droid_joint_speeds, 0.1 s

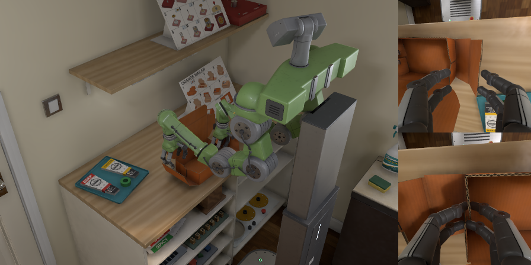R joints -10 -21 56 67 137 123 59, 462 -131 45, 5 0 -100, 3 100 0, 0, tips 19 1 143, 18 15 147, -18 7 140, -18 -7 139. L joints 3 -18 73 59 130 149 28, 482 179 155, 1 -17 -99, 2 99 -17, 56, tips 18 38 147, 18 -34 147, -18 -33 147, -18 34 147. Torso joints 807. Base. Camera -556 1216 1357, 53 -61 -58, -76 -65 0

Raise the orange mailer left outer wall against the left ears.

[0.00, 0.00, 0.00, 0.00, 0.00, 0.00, 0.00, 1.00, 0.000, 0.000, 0.000, 0.000, 0.000, 0.000, 0.000, 0.000, 0.000, 0.000, 0.000, 0.000, 0.39, 0.06, -0.16, -0.05, 0.13, -0.18, -0.27, 0.61, 0.000, -0.013, 0.000, 0.000, 0.000, 0.000, 0.000, 0.000, 0.000, 0.000, 0.000, 0.000, 0.000, 0.000, 0.000, 0.00]
